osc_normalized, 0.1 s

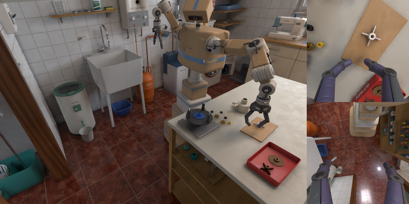R 336 -84 335, 0 0 -100, 0 100 0, 126, tips 0 -74 146, 0 74 147. L 137 753 61, 0 0 -100, -72 69 1, 30, tips 0 24 146, 0 -23 147. Base. Camera 898 1208 702, -30 -78 -55, -92 39 -5

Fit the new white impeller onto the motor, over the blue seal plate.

[0.003, 0.000, -0.001, 0.000, 0.000, 0.000, -1.00, 0.000, 0.000, 0.000, 0.000, 0.000, 0.000, -0.055, -0.013, 0.001, -0.014, -0.005, 0.043, 0.52, 0.000, 0.000, 0.000, 0.000, 0.000, 0.000, 0.000, 0.000, 0.000]
